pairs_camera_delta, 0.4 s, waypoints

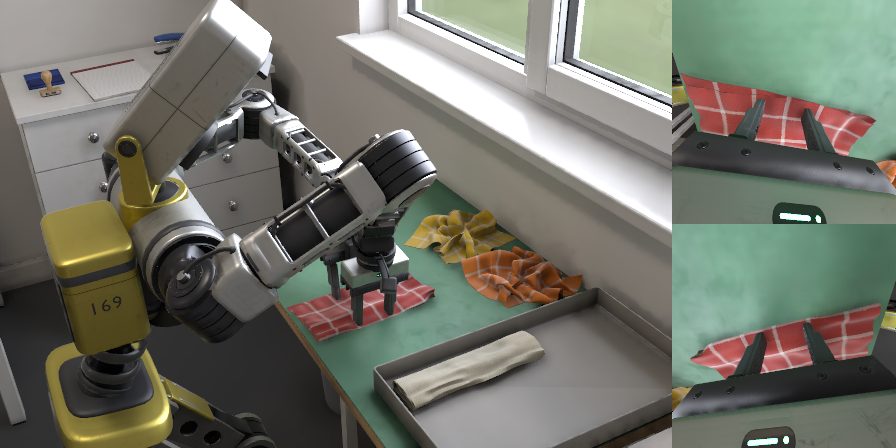R 68 159 1429, 0 81 59, -90 26 -35, 52. L 29 120 1499, 9 90 42, 90 -26 35, 52. Base. Camera 875, -5 -86 -50

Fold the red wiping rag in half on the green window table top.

R: position x=+0 y=+2 z=+1 rotation rx=+0.0 ry=+0.0 rz=+0.1 grip=-10 | L: position x=+0 y=+1 z=+1 rotation rx=+0.0 ry=-0.1 rz=+0.1 grip=-10 | base forward=-1 left=+0 turn_left=+0.0
